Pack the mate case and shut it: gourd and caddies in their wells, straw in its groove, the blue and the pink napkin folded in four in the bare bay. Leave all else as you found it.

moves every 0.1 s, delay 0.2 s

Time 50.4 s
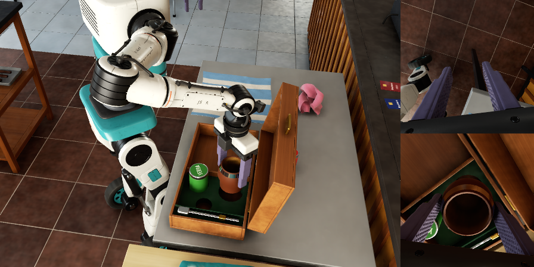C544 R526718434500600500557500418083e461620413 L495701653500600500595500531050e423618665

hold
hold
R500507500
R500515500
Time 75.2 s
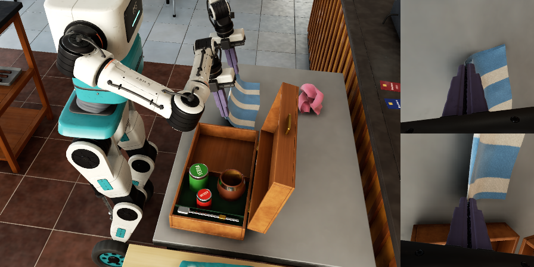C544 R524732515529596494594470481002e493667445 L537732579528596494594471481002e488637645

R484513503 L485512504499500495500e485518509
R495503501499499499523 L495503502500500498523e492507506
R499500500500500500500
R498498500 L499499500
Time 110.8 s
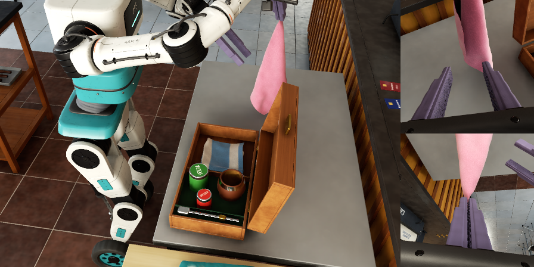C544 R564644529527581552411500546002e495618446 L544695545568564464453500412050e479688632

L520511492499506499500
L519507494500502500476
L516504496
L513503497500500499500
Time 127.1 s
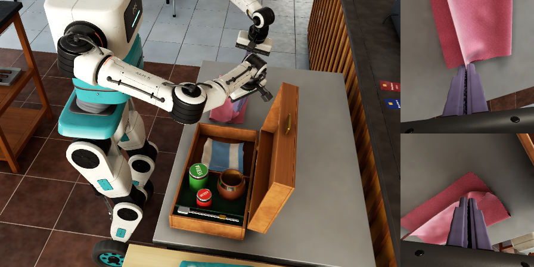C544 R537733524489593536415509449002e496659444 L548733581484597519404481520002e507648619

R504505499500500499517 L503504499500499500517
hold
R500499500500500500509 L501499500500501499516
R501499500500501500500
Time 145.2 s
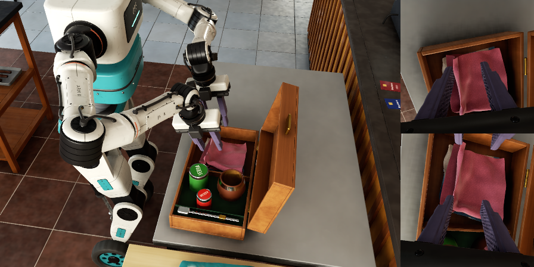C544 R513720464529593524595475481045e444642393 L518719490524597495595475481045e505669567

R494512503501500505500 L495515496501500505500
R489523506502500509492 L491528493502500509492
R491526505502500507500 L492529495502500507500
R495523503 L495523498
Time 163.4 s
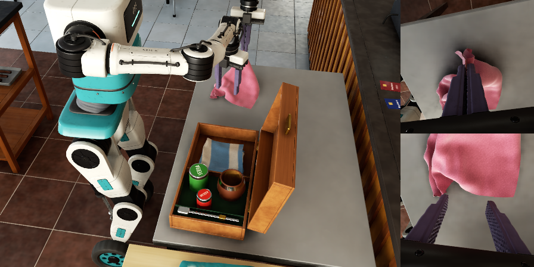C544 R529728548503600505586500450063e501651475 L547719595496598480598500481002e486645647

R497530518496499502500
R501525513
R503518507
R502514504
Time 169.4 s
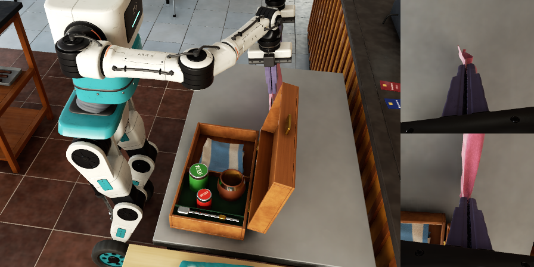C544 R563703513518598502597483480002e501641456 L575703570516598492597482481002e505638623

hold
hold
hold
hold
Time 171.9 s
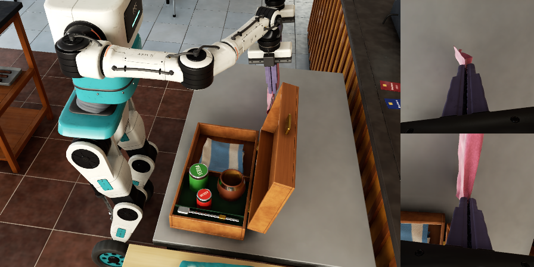C544 R564703513519598502596482480002e501641456 L575703570517598491596482481002e505638623

R524507488 L526506496500500498500
R514504492 L516503499
R505502495499500499500
L501500503
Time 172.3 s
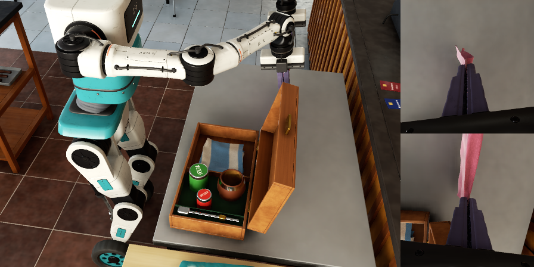C544 R574706509519598502596481481002e502643461 L586706568517598490596481480002e509640614

hold
hold
hold
hold
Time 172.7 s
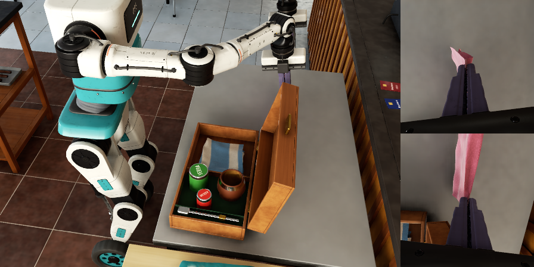C544 R574706509520598502596480481002e502643461 L586706567518598491596480480002e510640613

hold
hold
hold
hold
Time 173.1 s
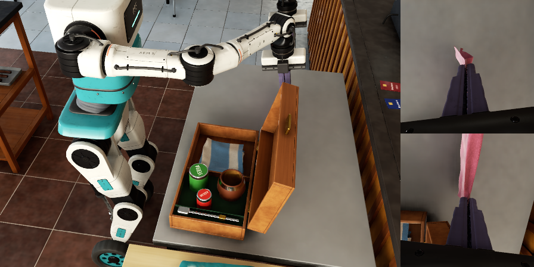C544 R574706509520598502596480481002e502643461 L586706567518598491596480480002e510640613

hold
hold
hold
hold
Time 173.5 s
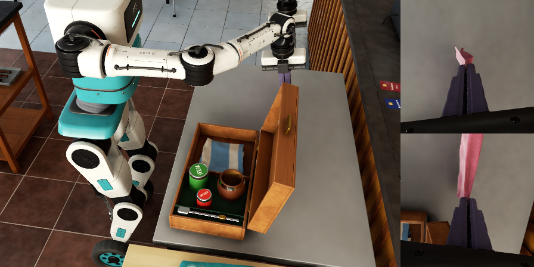C544 R574706509520598502596480481002e502643461 L586706567518598491596480480002e510640613

hold
hold
hold
R495513499e498503494 L496513504
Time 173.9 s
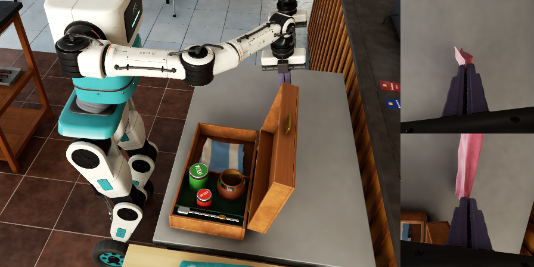C544 R574706509520598502596480481002e502643461 L586706567518598491596480480002e510640613

R489526501e498510491 L489526505
R483533502499500499500e497514485 L483532506500499499500
R479532503 L479531506500499498500
R474530504499501498500 L475529507500500497500
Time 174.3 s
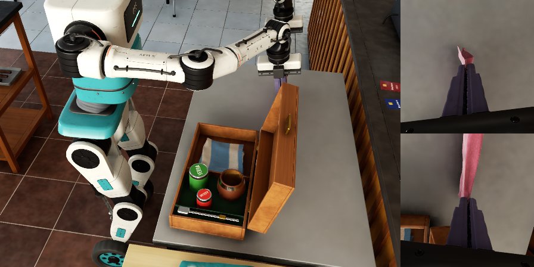C544 R571713510521598501596480481002e501645460 L583713568518598491596480480002e509643615

R471528504499501497500 L472527508499500497500
R470527504499500496500 L471526508499500496500
R470526504498500496500 L471525508499500495500e483504527
R471526504498500494500 L471525508499500494500e482506525
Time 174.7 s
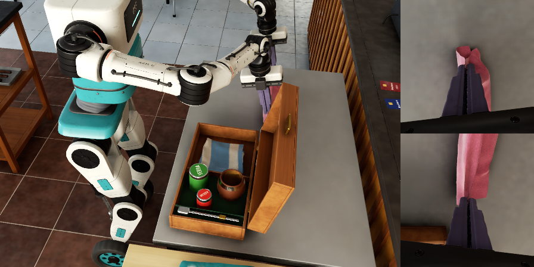C544 R560726512525597501595475481002e500651452 L572726570523597490595475481002e503648626

R471525504498500493500 L472523508498500493500e480509525
R472523504498500493500 L473523507498499493500e480509523
R476520503498501494511 L476520506499499493510
R485512501498501496500 L484511505499500496500
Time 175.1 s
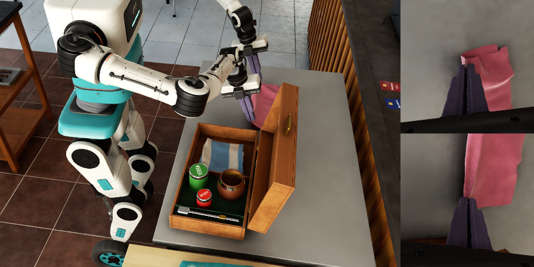C544 R548736515535594499592466482002e497657447 L560736573532594488592466481002e495651637

R494505500499501499523 L493504503499500499523
R498501499 L498501502
R498498500 L498498500
R495491501500499501500 L495491501501500502500
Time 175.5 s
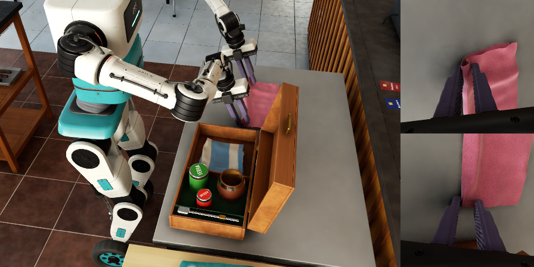C544 R543740515539592497590461481025e496660447 L554740574537592487590461482024e490653642

R493484502500499503500 L493483501501500503500
R494479501501500504500 L495478501501500504500
R498475500501500505516 L498476501501500505515
R504469498501500507500 L504469501502500507500
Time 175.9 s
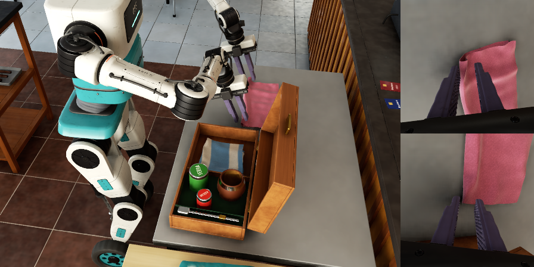C544 R540735516537593498591464482025e497659446 L552735575535593488591464482025e490652643

R509464495502500509525e503476497 L509464500502500509525
R510466495502500510500e503479500 L511466499502500509500
R509472496502500508500e502486501 L510472499501500508500
R505484499501500504500 L506484500501500505500
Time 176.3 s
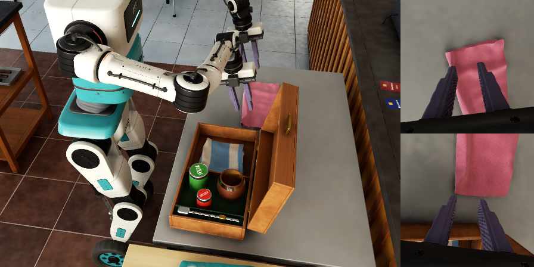C544 R543721514526597500595474481046e498651444 L555721575524597490595474481044e492646641

hold
hold
L500500500
hold
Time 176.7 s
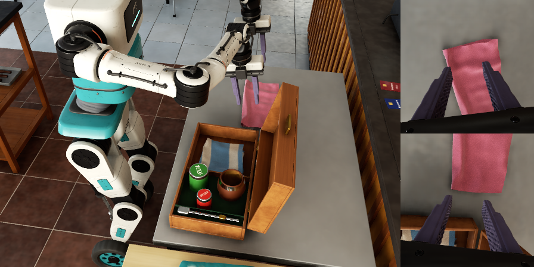C544 R544715514521598501596480481050e498647445 L557715575518598491596480481050e496643638

hold
R490495489501502502500 L489498486500500502500
R480490478502503505497 L476495472500500505497
R474486471503503506500 L468493462501500506500e513494483
R470485469503504507500 L465493458501500507500e516493478
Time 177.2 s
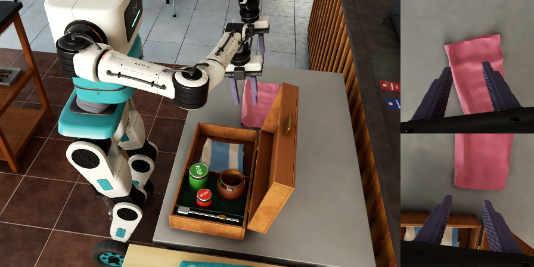C544 R542714511519598502596482479050e498647443 L553715571516598491597482481050e496643637

R469486468502504507500 L464493457500501508500e517495475
R470487467502504507500 L465493456500501508500
R471488466502504507500 L467495454500500507500
R472489465503504507500 L469497452500500507496
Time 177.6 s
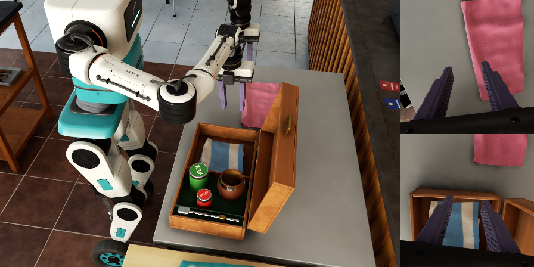C544 R529708497510599505596492473047e491645428 L539712552506599492598493480047e503640628

R474491463502503505500 L473499451
R476494462501502502500 L476501450
R477496461500502501500 L479503449499500500500
R478497461500502501500 L481505448498500500500
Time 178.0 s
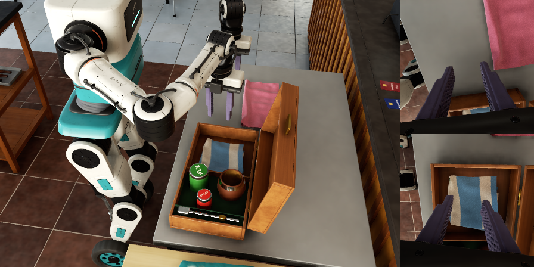C544 R517704481503600508595499468047e479644413 L526711531498600493598500480043e510640612

R479498461 L482506447
R480498461500501500500 L483506448499500500497
R481499464500502500500 L484505453499500500500e499500456
R484499470e464494485 L486504461
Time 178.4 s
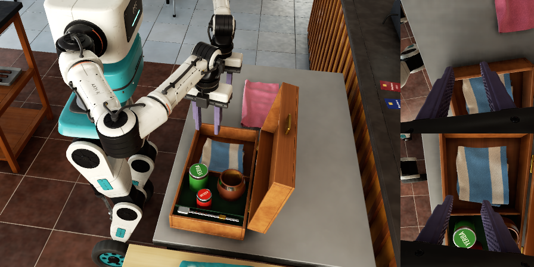C544 R508702464504600509594500466047e462643400 L518713508498600491598500480043e513642592

R491499482 L492502477
L498500493499500500500
R500501500500500501500 L501501500
hold
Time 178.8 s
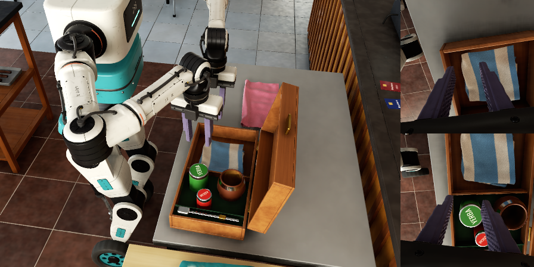C544 R503702453504599509593499464047e447642394 L513714494498600491598500480040e513641576

hold
hold
hold
hold
hold
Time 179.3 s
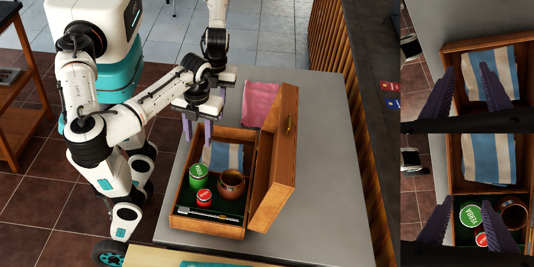C544 R503702453503600509593500464047e448642394 L513714494498600490598500480040e513642576

L497513497502500499494
L494528494505500499486
L492537491506500499500
L493541492506500498500
L495540496504500499500
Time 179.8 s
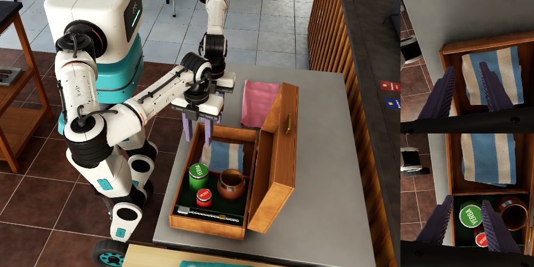C544 R503702453503600509593500464047e448642394 L512720493499600494598500480040e512644572

L497536499
L499526500
L499515500500500499491
L500506499
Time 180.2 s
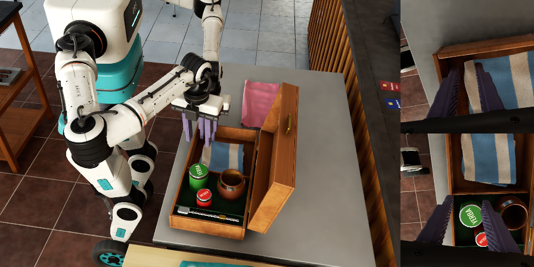C544 R503702453503600509593500464047e448642394 L510737491499600500598501480026e509652564

L500502500500501500492
hold
L500502501500500501495
hold
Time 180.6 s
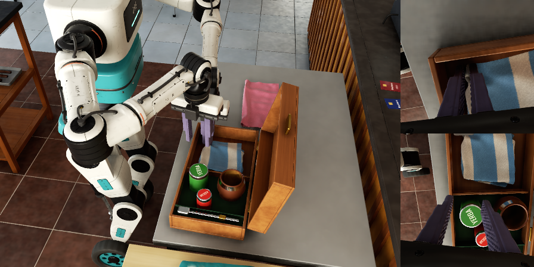C544 R503702453504600509593500464047e448642394 L510741491501600500598499480009e508654563

hold
hold
hold
L501486501500500500500
L501468501499500500500
